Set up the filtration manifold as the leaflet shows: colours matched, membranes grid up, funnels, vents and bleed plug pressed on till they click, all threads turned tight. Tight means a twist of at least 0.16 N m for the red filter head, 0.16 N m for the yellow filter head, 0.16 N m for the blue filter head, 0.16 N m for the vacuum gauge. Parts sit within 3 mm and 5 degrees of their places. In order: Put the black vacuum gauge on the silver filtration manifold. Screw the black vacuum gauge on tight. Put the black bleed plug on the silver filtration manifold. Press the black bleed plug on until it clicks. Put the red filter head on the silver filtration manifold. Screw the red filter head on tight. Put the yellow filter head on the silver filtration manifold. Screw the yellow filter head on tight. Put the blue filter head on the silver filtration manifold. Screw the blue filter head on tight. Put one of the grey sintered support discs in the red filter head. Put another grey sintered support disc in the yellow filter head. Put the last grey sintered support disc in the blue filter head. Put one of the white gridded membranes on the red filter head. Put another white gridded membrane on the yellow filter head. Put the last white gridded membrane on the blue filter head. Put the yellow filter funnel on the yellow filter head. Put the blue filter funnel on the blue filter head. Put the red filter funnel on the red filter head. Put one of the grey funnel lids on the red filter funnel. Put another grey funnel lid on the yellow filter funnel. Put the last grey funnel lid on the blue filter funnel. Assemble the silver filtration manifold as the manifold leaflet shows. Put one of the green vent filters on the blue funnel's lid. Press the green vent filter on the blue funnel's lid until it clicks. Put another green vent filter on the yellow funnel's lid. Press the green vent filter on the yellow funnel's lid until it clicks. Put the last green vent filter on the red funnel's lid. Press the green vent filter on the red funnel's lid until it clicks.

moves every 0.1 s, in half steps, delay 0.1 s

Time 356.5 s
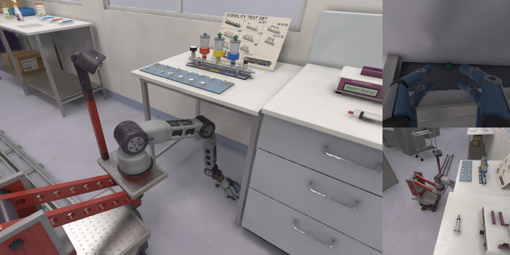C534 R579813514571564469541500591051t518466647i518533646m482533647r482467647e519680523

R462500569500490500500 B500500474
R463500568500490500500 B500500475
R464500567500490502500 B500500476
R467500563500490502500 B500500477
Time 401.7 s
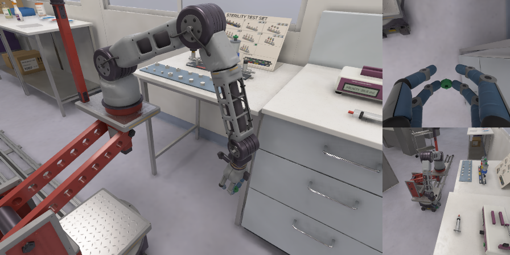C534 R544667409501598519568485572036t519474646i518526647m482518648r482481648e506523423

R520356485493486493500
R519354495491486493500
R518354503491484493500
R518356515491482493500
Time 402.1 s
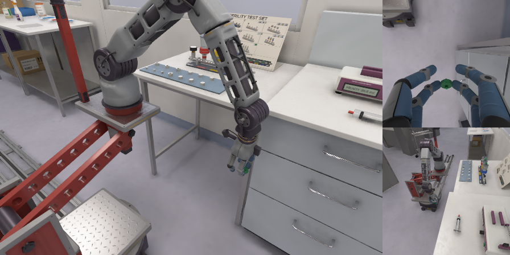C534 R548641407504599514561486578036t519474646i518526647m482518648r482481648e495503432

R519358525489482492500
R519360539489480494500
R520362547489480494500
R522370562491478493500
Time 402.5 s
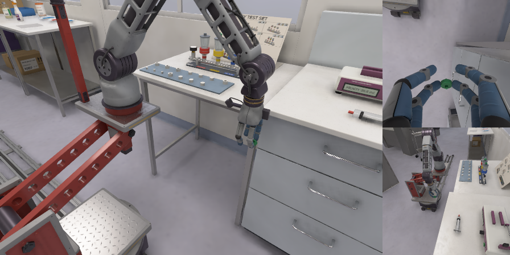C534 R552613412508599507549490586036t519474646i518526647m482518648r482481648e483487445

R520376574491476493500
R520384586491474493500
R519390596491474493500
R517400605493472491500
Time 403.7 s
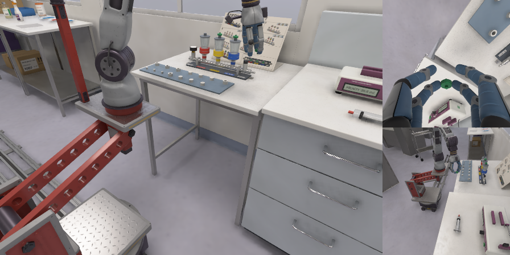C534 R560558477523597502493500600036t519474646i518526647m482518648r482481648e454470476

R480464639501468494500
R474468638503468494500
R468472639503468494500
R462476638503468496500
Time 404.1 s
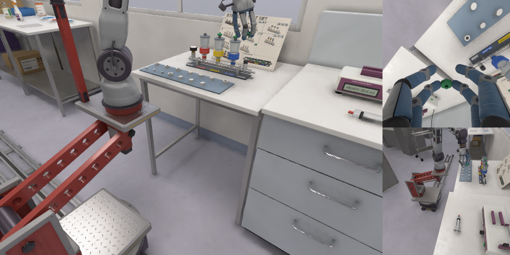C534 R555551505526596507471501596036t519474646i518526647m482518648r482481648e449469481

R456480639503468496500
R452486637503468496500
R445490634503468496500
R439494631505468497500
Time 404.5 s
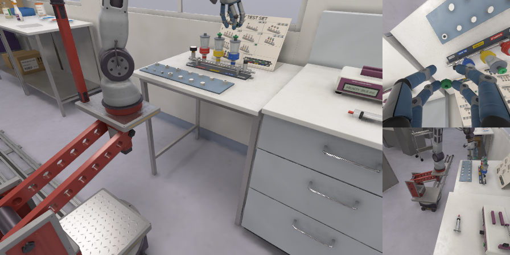C534 R545547537527595514448502586036t519474646i518526647m482518648r482481648e446469485

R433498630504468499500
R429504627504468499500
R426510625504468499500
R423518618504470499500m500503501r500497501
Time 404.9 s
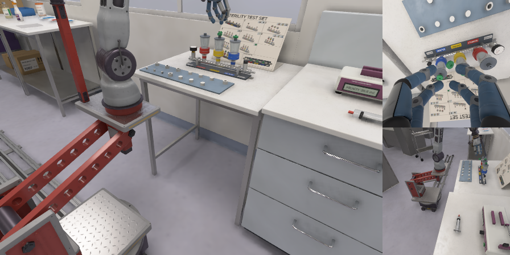C534 R533547559525595521433501574036t519474646i518526647m482511645r482489645e444469490

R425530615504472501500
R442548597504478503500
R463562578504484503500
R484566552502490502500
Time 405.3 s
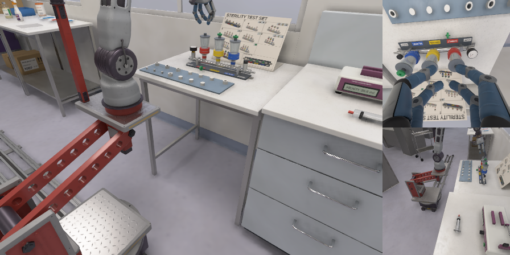C534 R519554581521594526421500561036t519474646i518526647m482514646r482486646e446471497

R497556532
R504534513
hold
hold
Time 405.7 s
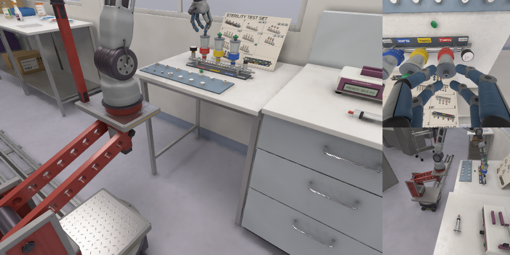C534 R518563587519594527419499559036t519474646i518526647m482514646r482485646e449472501

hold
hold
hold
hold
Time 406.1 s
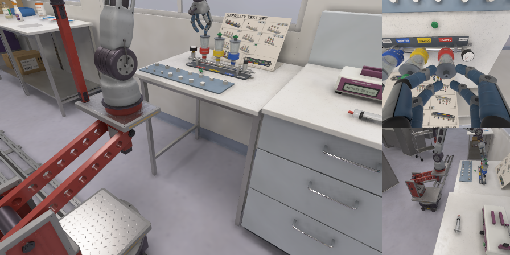C534 R518563587519594527419499559036t519474646i518526647m482514646r482485646e449472501

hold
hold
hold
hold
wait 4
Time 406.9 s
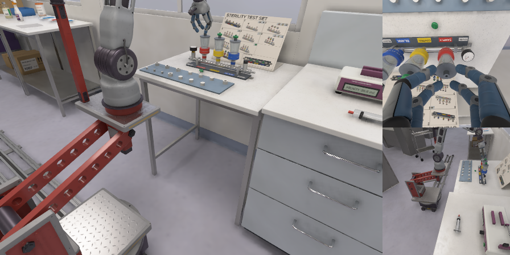C534 R518563587519594527419499559036t519474646i518526647m482514646r482485646e449472501

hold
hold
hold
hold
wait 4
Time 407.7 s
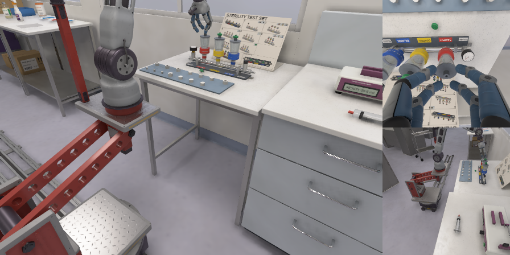C534 R518563587519594527419499559036t519474646i518526647m482514646r482485646e449472501

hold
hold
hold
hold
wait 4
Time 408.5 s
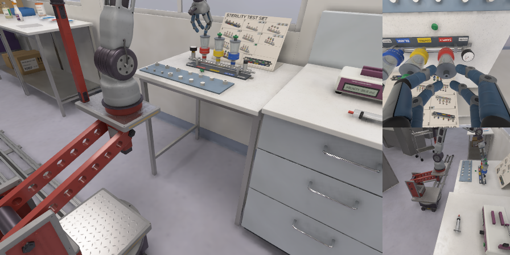C534 R518563587519594527419499559036t519474646i518526647m482514646r482485646e449472501

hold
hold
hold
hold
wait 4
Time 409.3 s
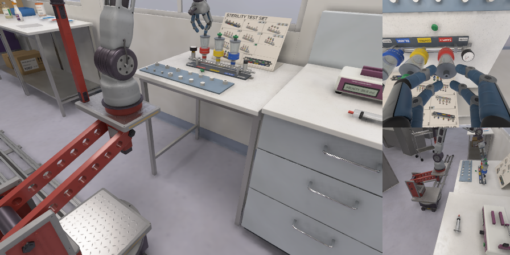C534 R518563587519594527419499559036t519474646i518526647m482514646r482485646e449472501

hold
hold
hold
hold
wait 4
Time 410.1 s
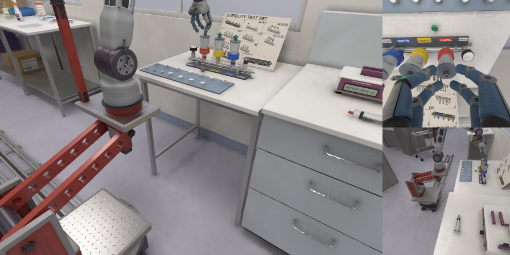C534 R518563587519594527419499559036t519474646i518526647m482514646r482485646e449472501

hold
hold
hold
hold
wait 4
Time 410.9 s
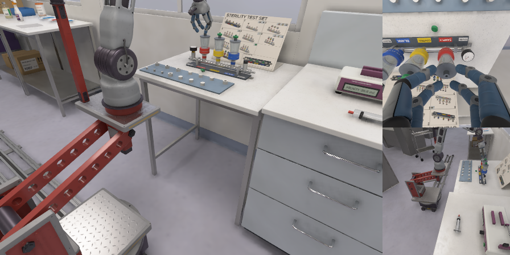C534 R518563587519594527419499559036t519474646i518526647m482514646r482485646e449472501

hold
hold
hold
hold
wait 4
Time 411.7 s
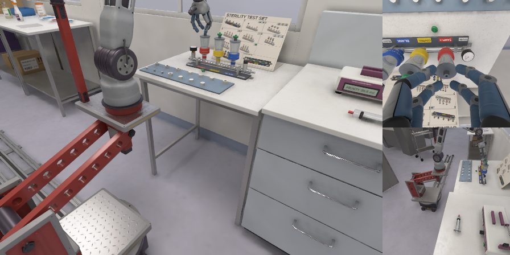C534 R518563587519594527419499559036t519474646i518526647m482514646r482485646e449472501

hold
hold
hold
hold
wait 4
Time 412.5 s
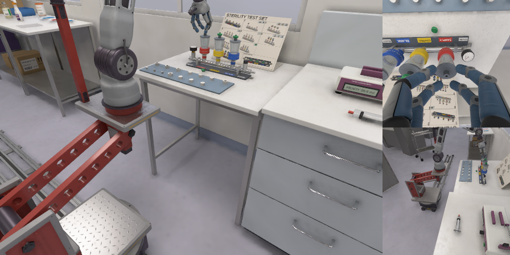C534 R518563587519594527419499559036t519474646i518526647m482514646r482485646e449472501

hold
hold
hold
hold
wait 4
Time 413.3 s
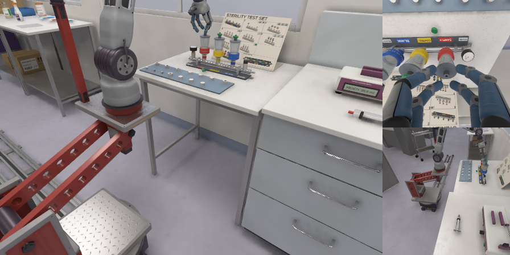C534 R518563587519594527419499559036t519474646i518526647m482514646r482485646e449472501

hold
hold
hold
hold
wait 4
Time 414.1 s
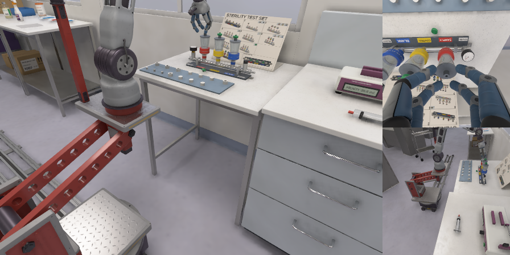C534 R518563587519594527419499559036t519474646i518526647m482514646r482485646e449472501

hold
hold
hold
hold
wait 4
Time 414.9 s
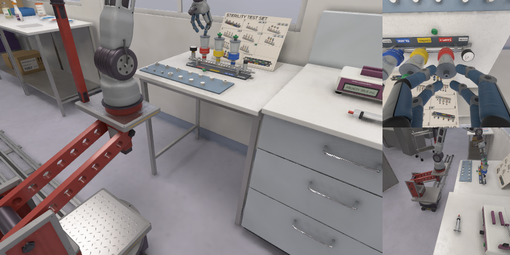C534 R518563587519594527419499559036t519474646i518526647m482514646r482485646e449472501

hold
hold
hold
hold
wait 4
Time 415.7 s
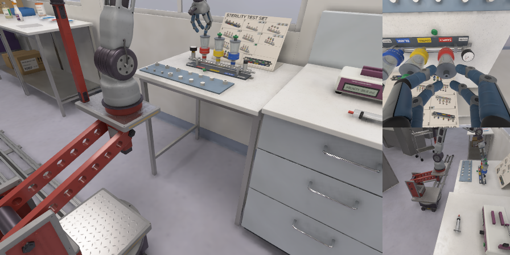C534 R518563587519594527419499559036t519474646i518526647m482514646r482485646e449472501

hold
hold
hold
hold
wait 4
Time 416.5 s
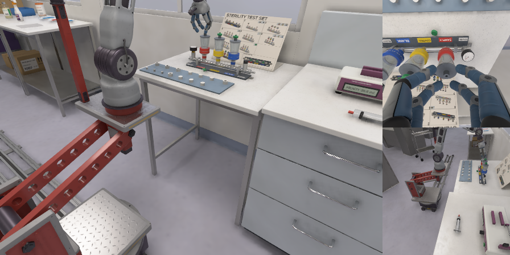C534 R518563587519594527419499559036t519474646i518526647m482514646r482485646e449472501

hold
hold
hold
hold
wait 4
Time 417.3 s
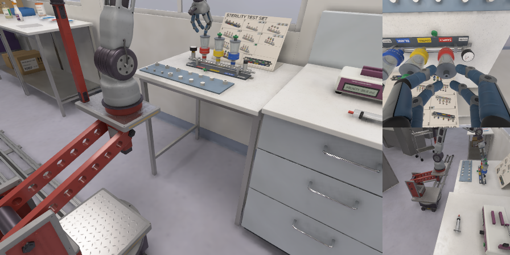C534 R518563587519594527419499559036t519474646i518526647m482514646r482485646e449472501

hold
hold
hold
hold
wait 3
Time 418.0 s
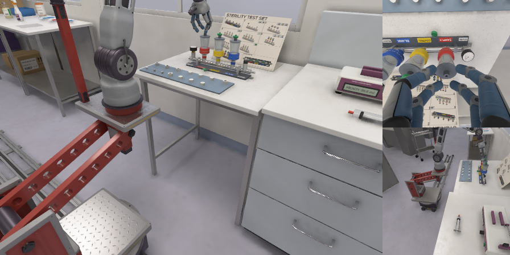C534 R518563587519594527419499559036t519474646i518526647m482514646r482485646e449472501

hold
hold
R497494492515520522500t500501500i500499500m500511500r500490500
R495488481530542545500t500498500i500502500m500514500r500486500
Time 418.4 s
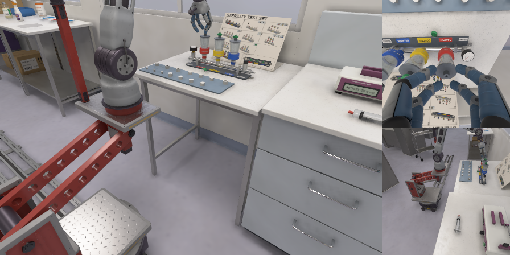C534 R518563586516594529422494562036t519474646i518526647m482516646r482484646e449472501

R492494469540562562500t500497500
R489508462541572566500i500503500
R490526458539578570500
R492536456537582570500
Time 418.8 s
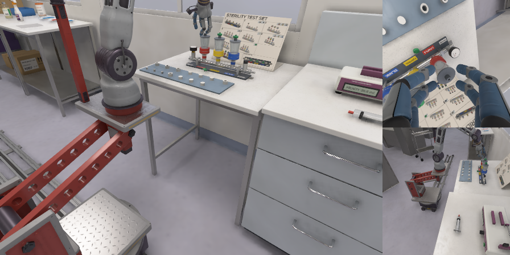C534 R515564579496585552470449581041t519472646i518528647m482528646r482472646e451471494

R496546459533586569500
R497552461531588567500
R501560468527588564500
R506564473524590562500
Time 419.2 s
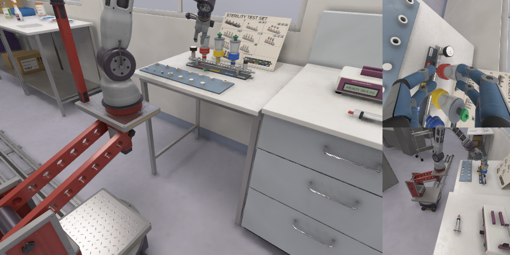C534 R515574572498569572545436563041t519471646i518529647m482528646r482472646e453471490

R509564481518588561500
R512564488516584559500
R513562494514582555500
R514558498513582552500
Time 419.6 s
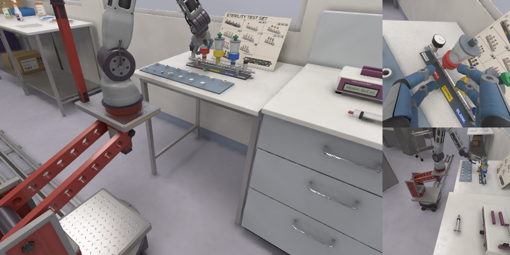C534 R517587569516563576591461514041t519471646i518529647m482528646r482472646e457472493

R514552504511580550500
R515548506509580550500
R513538508509582550500
R511528508507578548500
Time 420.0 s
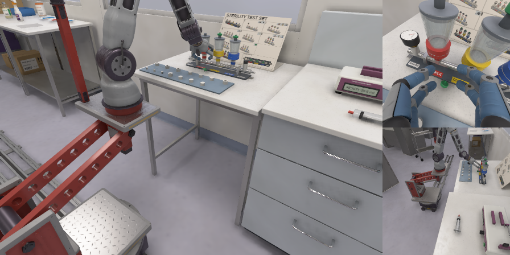C534 R520597569534567566591495459041t519471646i518529647m482528646r482472646e459474499

R507514507506552531500
hold
hold
hold
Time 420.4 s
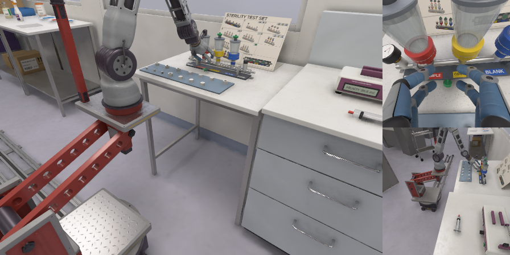C534 R521599570539571559579507439041t519471646i518529647m482528646r482472646e458474501

R495520493498500498500t500503500i500496500m500497500r500503500
R492542487497502495500t500502500i500496499
R499554496495502493500t500507498i500488497m500489497r500511497
R509550509t500501500i500499500m500499500r500502500
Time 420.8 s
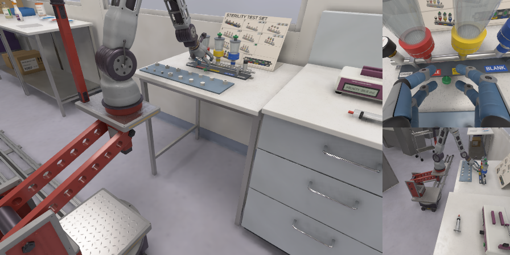C534 R520605568541571557579505438034t519474646i518524646m482524646r482475646e461476505

R514538518t500504500i500495499m500495499r500505499
R512526516500500498500t500499502i500504502m500504502r500496502
R507512511t500499501i500503501
Rr500497501
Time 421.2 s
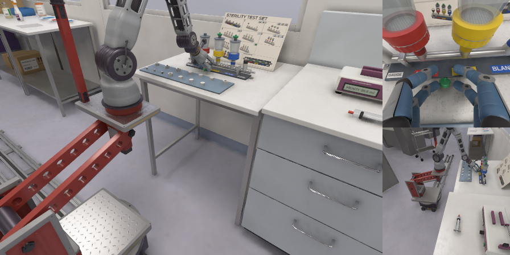C534 R522611572542571557579503439032t519476647i518524647m482524647r482476647e467480510

R500498500
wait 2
R500502502
R500504502
R500504502
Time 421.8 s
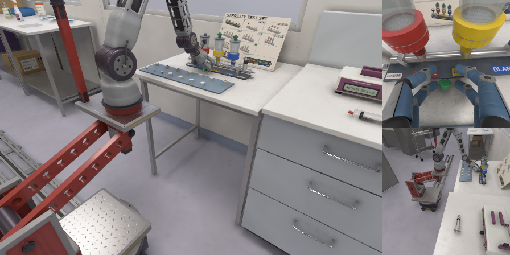C534 R522611572542571557579503439034t519475647i518525647m482525647r482475647e467481511

hold
hold
Rm500495501r500505501
hold
Rm500495500
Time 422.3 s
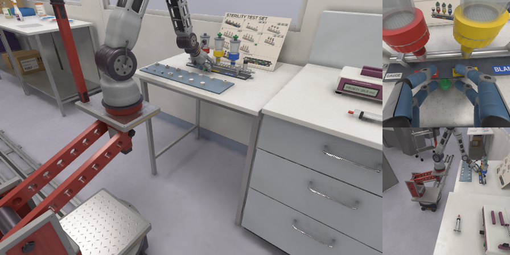C534 R522611572542571557579503439034t519475647i518525647m482522648r482478647e467481511

Rm500493499r500506499
Rm500494499r500506499
Rm500493499r500507499
Rm500493499r500507499
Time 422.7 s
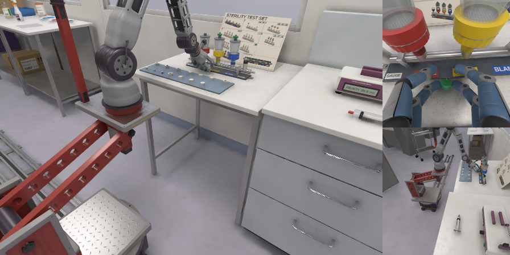C534 R522611572542571557579503439034t519475647i518525647m482519647r482480648e467481511

Rm500492498r500508498
Rm500491497r500509497
hold
Rm500491497
Rr500509497
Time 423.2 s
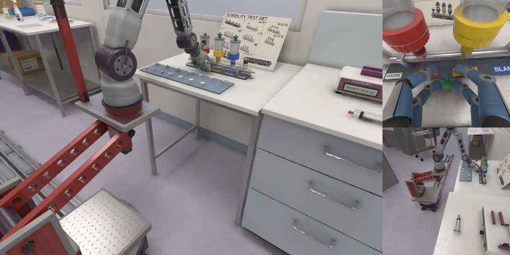C534 R522611572542571557579503439034t519475647i518525647m482518648r482481648e467481511

hold
R496496497502494500500
R493486493508484501500
R485478490514474504500
R477476489517468506500
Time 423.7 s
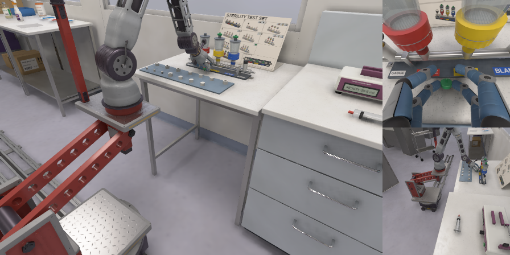C534 R520608571533567566585508449034t519475647i518525647m482518648r482481648e468480507

R469474488517464508500
R463472489515460510500
R457470492510458514500
R452468497506456515500
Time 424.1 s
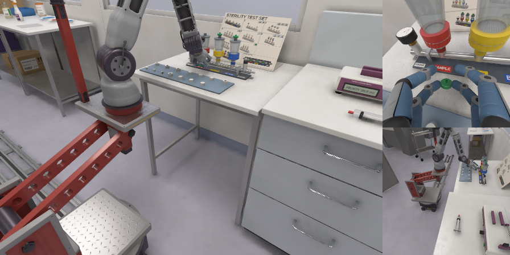C534 R512603569509563577595518474034t519475647i518525647m482518648r482481648e470479501

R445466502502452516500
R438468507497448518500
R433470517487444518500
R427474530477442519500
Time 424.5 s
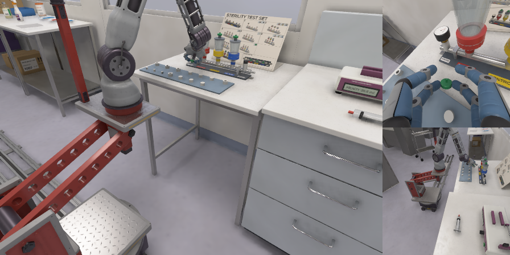C534 R500597571480564574596528502034t519475647i518525647m482518648r482481648e468478499

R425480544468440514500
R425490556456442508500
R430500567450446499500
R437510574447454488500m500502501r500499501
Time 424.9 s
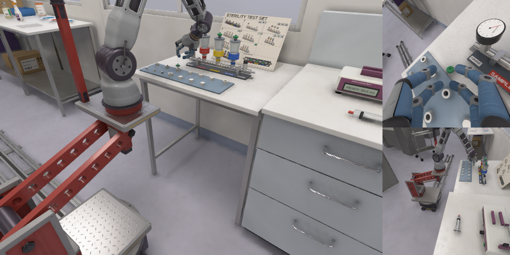C534 R484595582452580536587538531034t519475647i518525647m482510645r482489645e465479509

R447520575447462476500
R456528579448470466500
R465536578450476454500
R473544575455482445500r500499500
